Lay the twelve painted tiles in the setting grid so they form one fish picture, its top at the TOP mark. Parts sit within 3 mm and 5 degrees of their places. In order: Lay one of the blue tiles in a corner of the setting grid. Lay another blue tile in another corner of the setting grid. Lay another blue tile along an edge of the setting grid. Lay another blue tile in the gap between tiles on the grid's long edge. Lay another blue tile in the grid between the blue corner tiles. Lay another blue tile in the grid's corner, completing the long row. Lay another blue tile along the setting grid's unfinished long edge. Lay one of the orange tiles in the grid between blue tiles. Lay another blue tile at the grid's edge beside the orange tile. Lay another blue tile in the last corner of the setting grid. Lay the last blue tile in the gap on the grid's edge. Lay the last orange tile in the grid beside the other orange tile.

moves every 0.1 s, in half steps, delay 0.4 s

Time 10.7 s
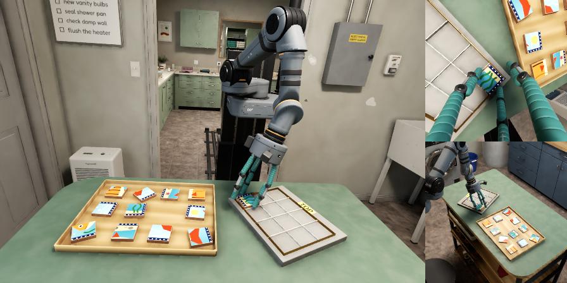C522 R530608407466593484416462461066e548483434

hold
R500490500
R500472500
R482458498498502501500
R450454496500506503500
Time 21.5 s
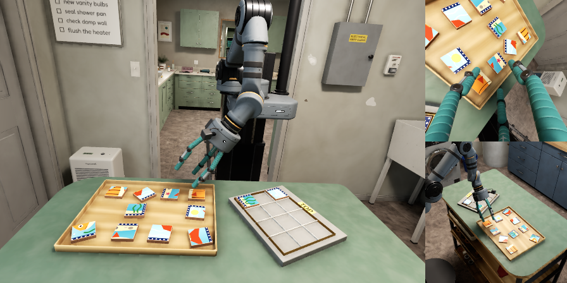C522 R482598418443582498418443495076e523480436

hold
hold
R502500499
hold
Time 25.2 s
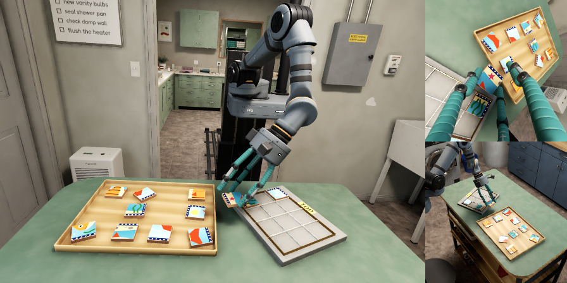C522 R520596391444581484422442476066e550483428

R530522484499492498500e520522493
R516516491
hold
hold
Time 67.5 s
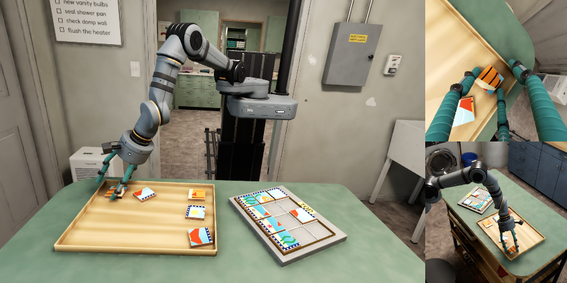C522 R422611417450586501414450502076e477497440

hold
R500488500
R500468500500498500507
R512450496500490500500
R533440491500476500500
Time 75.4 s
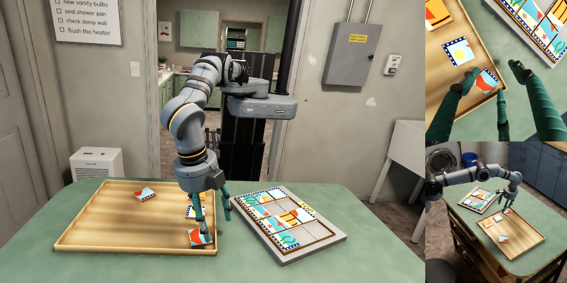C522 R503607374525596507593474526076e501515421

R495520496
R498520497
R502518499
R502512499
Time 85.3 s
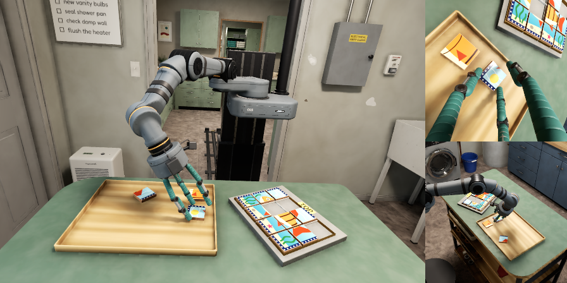C522 R492611396549587496587451494066e478515443

R561462486502550503500
R570478482503558505500
R572488481505560507500
R570494482506560508500
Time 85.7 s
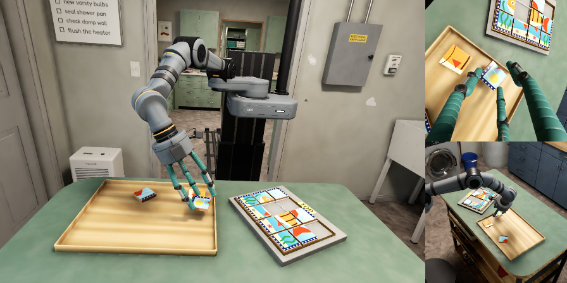C522 R496600395548587490586451483066e480505446

R569498483506558508500
R564500484506556505500e572468498
R560500484506554505500e572472481
R557500484508552504500e572470466
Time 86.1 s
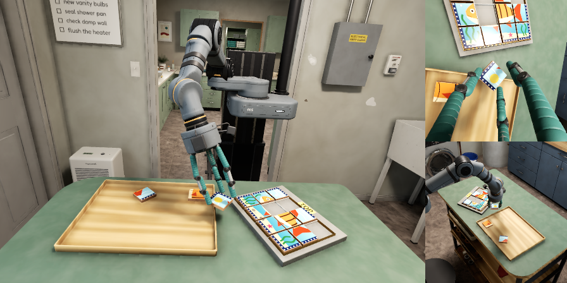C522 R513596391533590473570457443066e497489453

R553500484505548504500e572466456
R547502486504544502500
R542502490504538502500
R539500492503534500500
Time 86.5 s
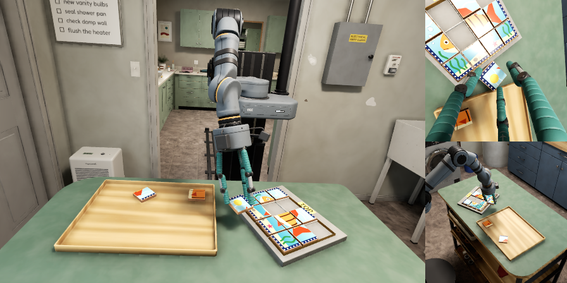C522 R525596388519592467546462420066e508484452

R537500493501534502500
R537502493501536502500
R540502494501538502500
R544502493500542503500
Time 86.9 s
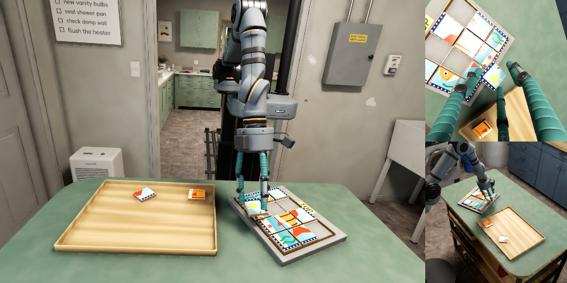C522 R535596385508594466520465408066e523477442

R547500494498546501500
R551502496497548502500
R551502496497546502500
R550502494498546504500
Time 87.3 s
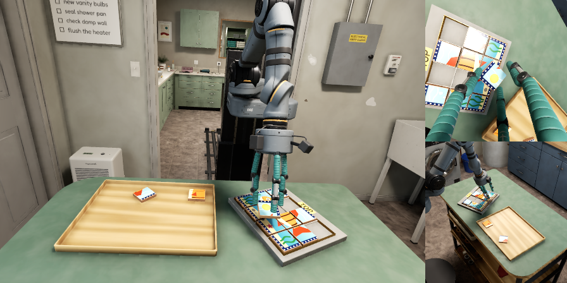C522 R544596383498594465494465406066e539473433

R548500495498544504500
R548500495497544502500
R550502494497544502500
R553506492497546502500
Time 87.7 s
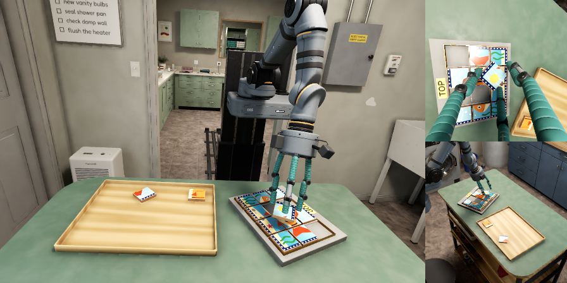C522 R556596381484593467459463417066e563473429

R559510493498550501500
R558514495500548500500
R548518498499540498500
R533520498499530498500
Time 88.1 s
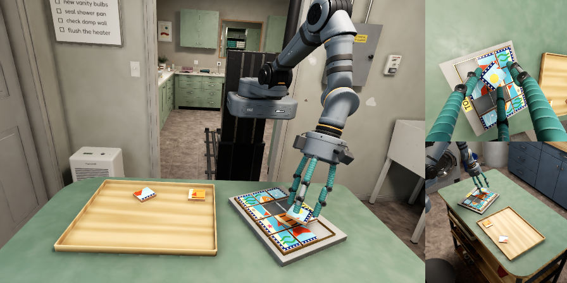C522 R565596381473592471438461432066e575476429

R520520500499518498500
R510514500499508498500
R504506499
R500502500500502500500
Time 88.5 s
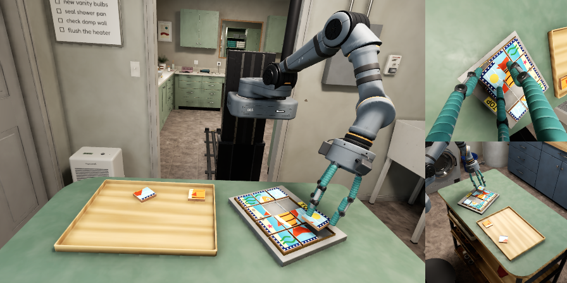C522 R576600380465592481419460456066e588485427

R500500500
hold
hold
hold
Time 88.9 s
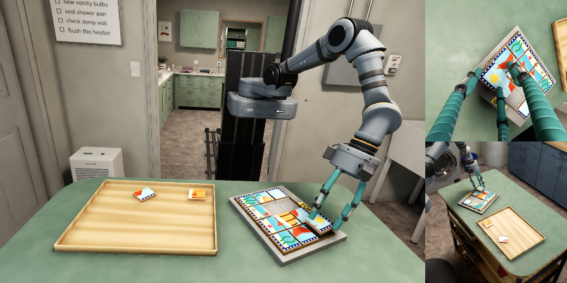C522 R578602380464592483417461462066e590489426

R500506500500498500500
R500514500
R500518500
R502518499
R500514500
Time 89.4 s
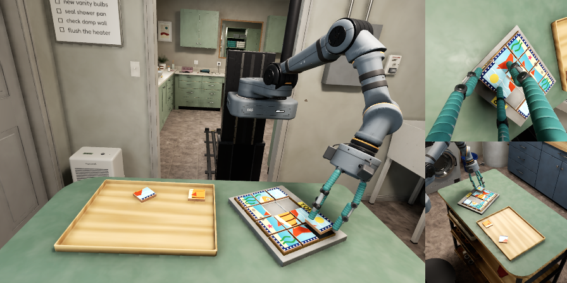C522 R578602379464592484416460462066e591489426

R500508500
R500504500
hold
hold
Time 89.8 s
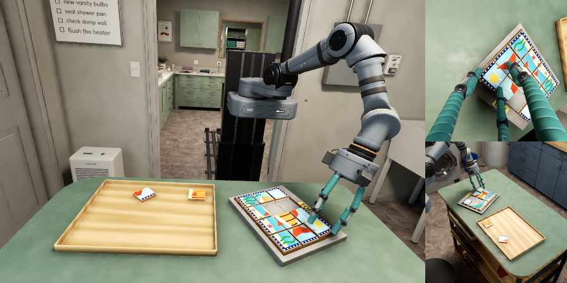C522 R578607379464592484417460461066e591492425

R500500500500500500510
hold
hold
hold
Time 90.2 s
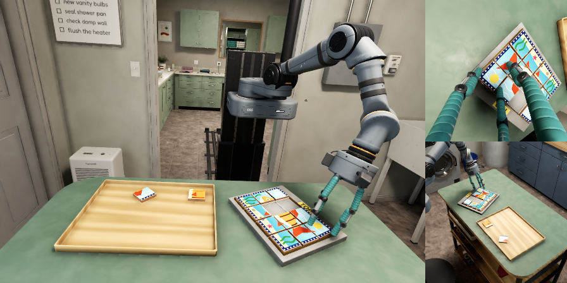C522 R578607379464592483417460461066e591492424

R500496500
R498478501
R491460504500502500500
R459456512498510501500
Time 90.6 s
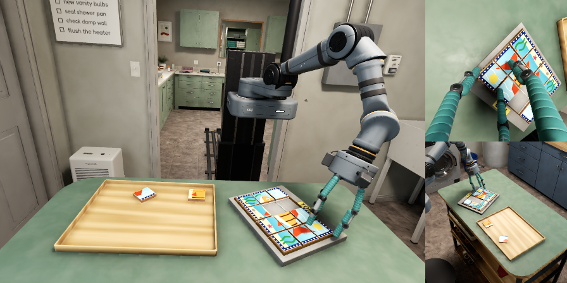C522 R578607379464592483417460461076e591492424

R422462521500520503500
R392474528501528504500
R376484532499532506500
R370490534499534506500
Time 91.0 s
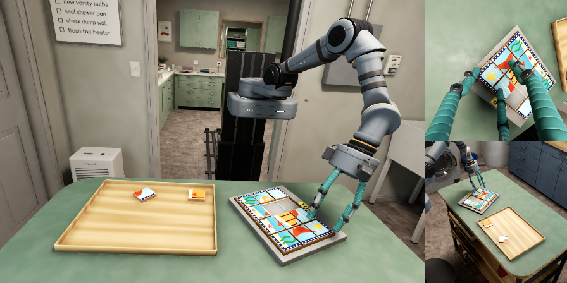C522 R575600381463592484416460464076e589486427

R371494536500534507500
R369498537500536507500
R371500536500536507500
R371498536500534507500
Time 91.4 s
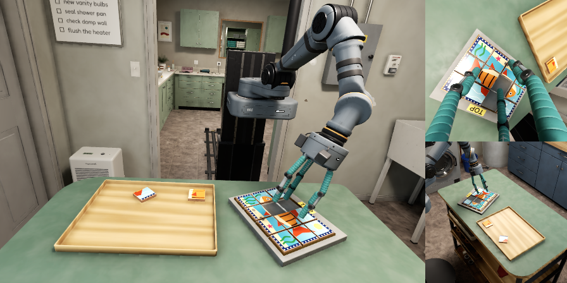C522 R553596386458590491412457481076e578481426

R369498537502534506500
R371498536502534506500
R370500534503534508500
R372500535503534508500
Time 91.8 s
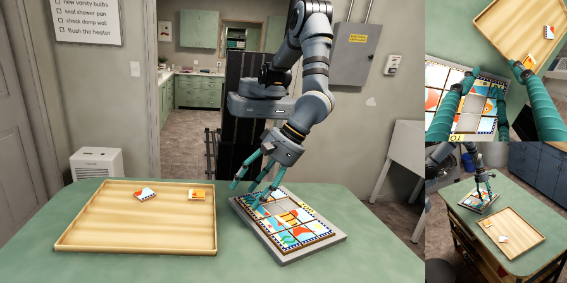C522 R525596394454589502412453505076e561480424

R374500533500534507500
R372504535502532506500
R371508533502532506500
R373516532502532506500
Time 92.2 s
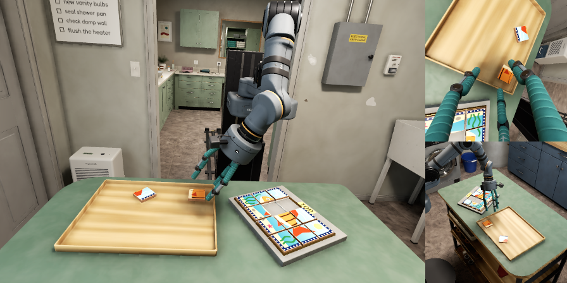C522 R493596403452586518419449529076e537483422

R383522529502530506500
R407528525503524505500
R433532516502518503500
R460532509500510503500
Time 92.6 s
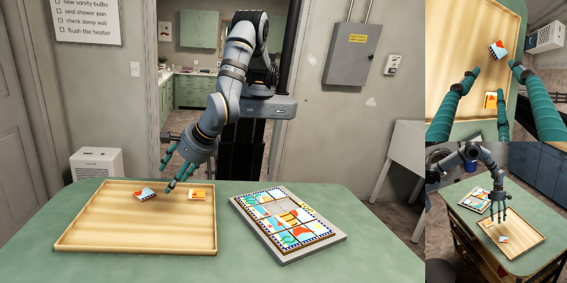C522 R468597410455584530429446545076e521489422

R481526504500504503500
R493514500
R499504498
hold
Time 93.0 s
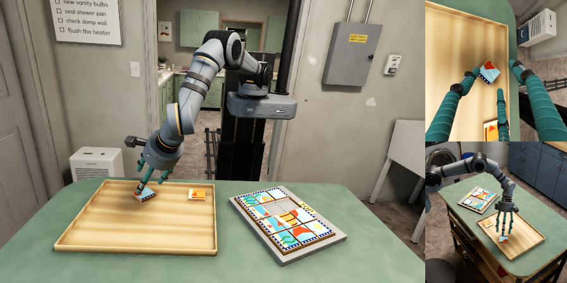C522 R449604415459582540440443556076e503503422

hold
R502508499
R503516498
R503520498
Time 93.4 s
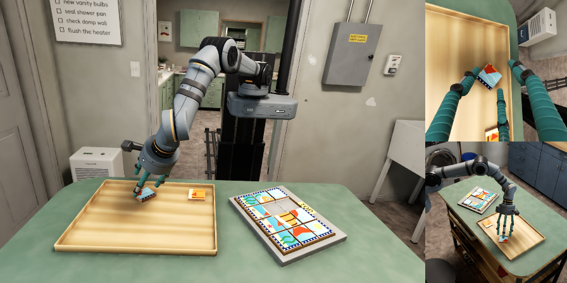C522 R448606415459582540440443556076e502505422

R502520499
R500514500
R500510500
hold
hold
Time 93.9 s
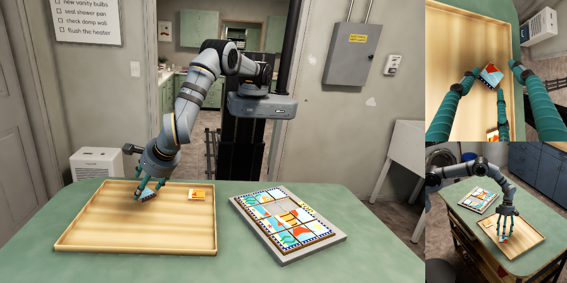C522 R449609415459582540440443556076e502508421

hold
hold
R500500500500500500487
hold
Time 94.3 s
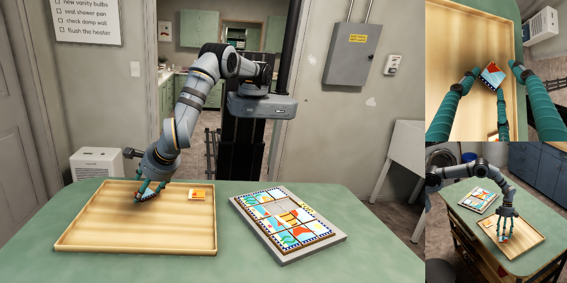C522 R449611415459582540440443556076e502509421

hold
hold
hold
hold
R500488500
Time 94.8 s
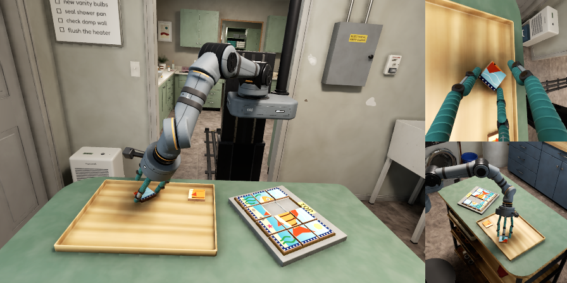C522 R449611415459582540440443556067e502509421

R500466500500500500507
R514450500500496500500
R537446500500490500500
R562454497499484498500
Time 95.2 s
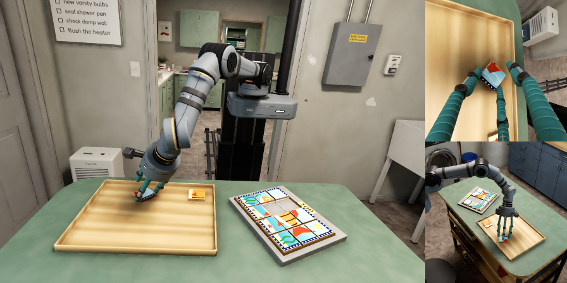C522 R449610415458582540440443556066e502508421

R585464496499478498500
R604476494500470497500
R620484493500466497500
R630490493500464497500
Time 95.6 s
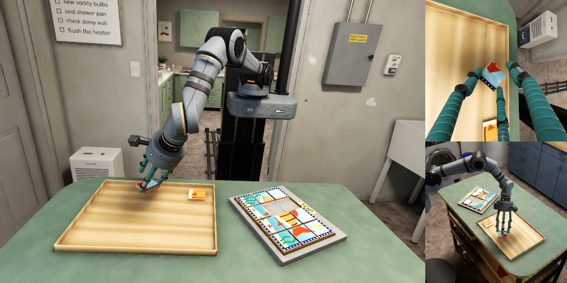C522 R454601415456582536437443553066e506499422

R636494494500462497500
R637498493501460494500
R637500493501460494500
R637502493501462494500
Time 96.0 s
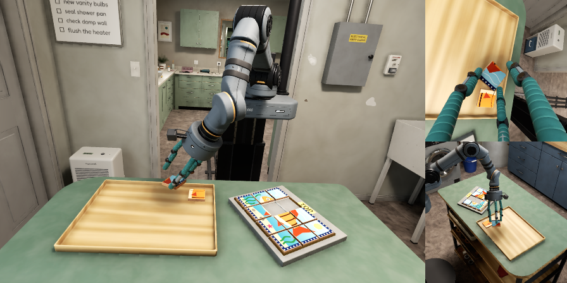C522 R477596413450584524425445538066e524486424

R637502493501462494500
R636502491502460496500
R638502490501460494500
R636506491501460494500
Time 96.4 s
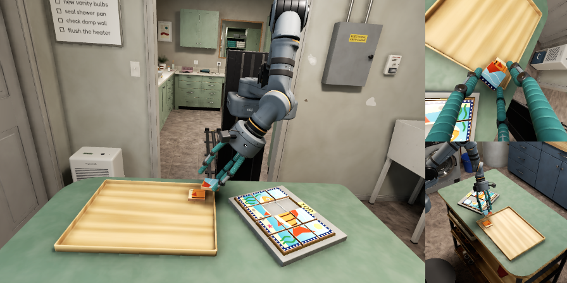C522 R507595411448585508416447513066e547478426

R633510491501462494500
R619516491500466497500
R599518494500472497500
R573520495500478497500
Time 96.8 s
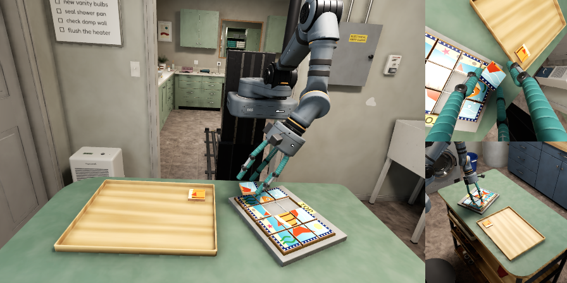C522 R537596409451587493414450488066e570476430

R544520496500486497500
R522516497500494497500
R509508499
hold
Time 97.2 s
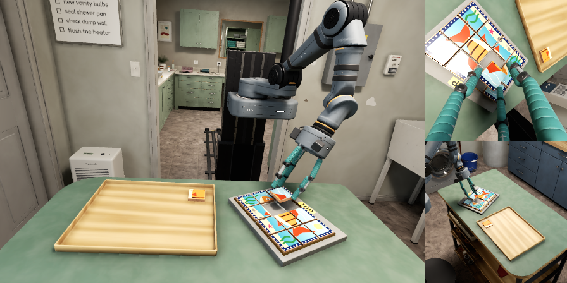C522 R562599407455587482419451467066e589477435

hold
hold
hold
R500506500
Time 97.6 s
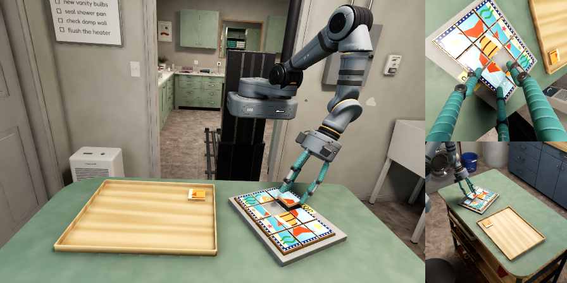C522 R566602407457588480420452463066e593480435

R503512500500498500500
R503516500
R502518499
R500514500
R500508500
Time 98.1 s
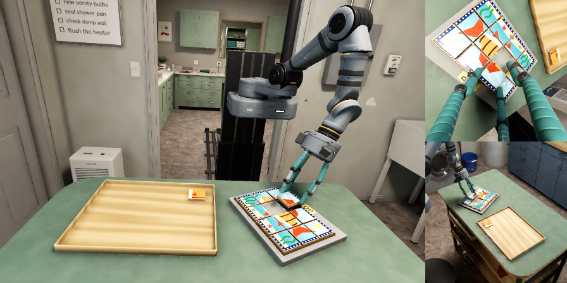C522 R566603407457588480420453463066e594481434

hold
hold
R500500500
hold
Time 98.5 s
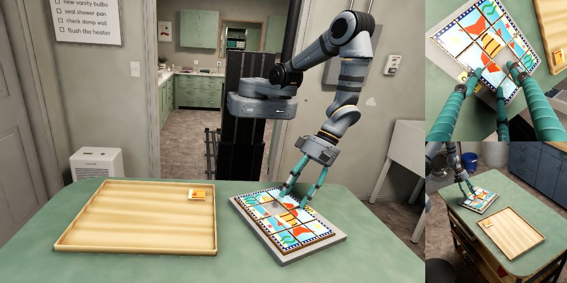C522 R566606407457588480420453463066e594484433

R500500500500500500510
hold
hold
hold
R500496500
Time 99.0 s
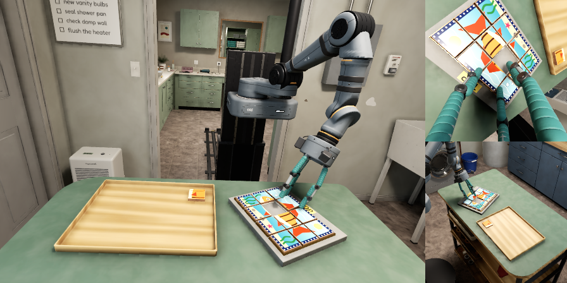C522 R566607407457588480420453463066e594484432

R498480501
R491462501500502500500
R460456506498506501500
R425462512500512503500
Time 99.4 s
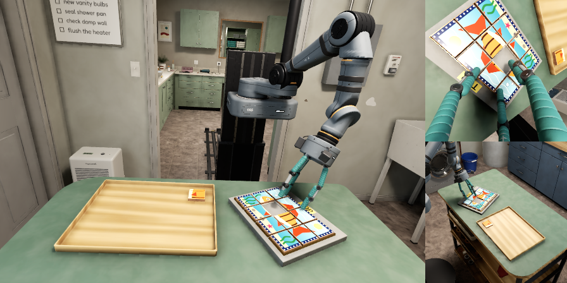C522 R567606407457588480420453463076e594484432

R393474515501518504500
R375484518499522506500
R370492521499522506500
R370496521499522506500
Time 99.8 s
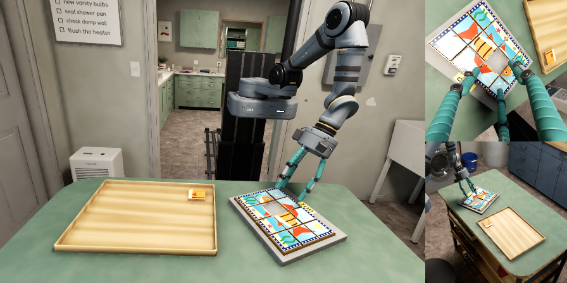C522 R561599408456588481419452466076e591478436

R370500521499522506500
R372506520499522506500
R375514521499522506500
R382520518499520506500
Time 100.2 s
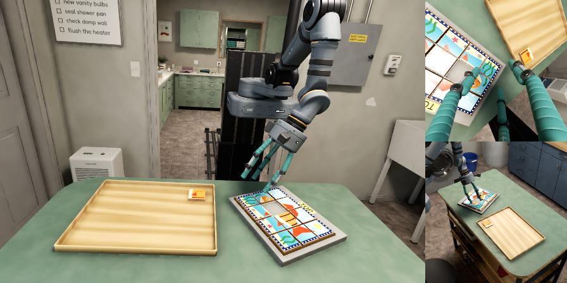C522 R534596412451586488417449479076e573474433

R402530514499516506500
R428536510499512506500
R457534506e458536476
R482526503500504503500
